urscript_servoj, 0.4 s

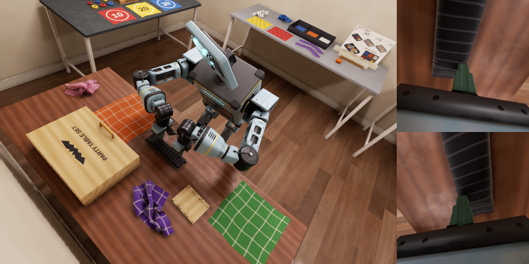R joints 119 23 -78 98 86 -101 -15, 511 -73 46, 0 -1 -100, 100 -1 0, 0. L joints 120 24 -79 99 86 -99 -16, 512 75 46, 0 0 -100, -100 0 0, 0. Torso joints 273. Base. Camera 1048 412 1005, -58 -29 -76, -63 75 19
servoj([2.0801, 0.4013, -1.3635, 1.7187, 1.4995, -1.7599, -0.2617]) # right
rq_move(255) # right
servoj([2.0913, 0.4163, -1.3775, 1.7303, 1.5052, -1.7332, -0.2717]) # left
rq_move(255) # left
set_torso([0.273])
set_base([0.000, 0.000, 0.0000])

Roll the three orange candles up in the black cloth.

servoj([2.0812, 0.3955, -1.3634, 1.6965, 1.4966, -1.7591, -0.2780]) # right
rq_move(119) # right
servoj([2.0936, 0.4102, -1.3764, 1.7100, 1.5043, -1.7344, -0.2943]) # left
rq_move(122) # left
